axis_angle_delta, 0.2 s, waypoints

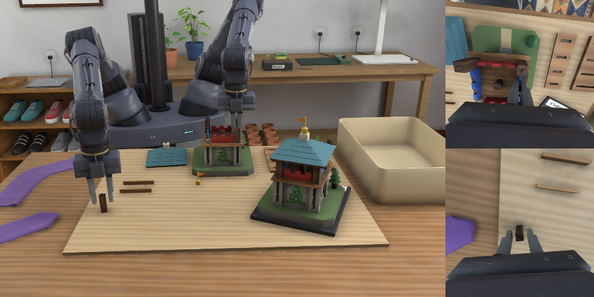R 629 -314 50, 0 0 -100, 14 99 0, 31. L 508 117 126, 1 1 -100, 35 94 1, 5. Base. Camera 1653 -374 588, -86 33 -38, 37 93 -2

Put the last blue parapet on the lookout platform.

right position: 0.1 0.0 -0.2
left position: -0.1 0.1 -1.2; rotation: 0.09 0.99 0.11 0.3; gripper: 0.0
base: 0.0 0.0 0.0
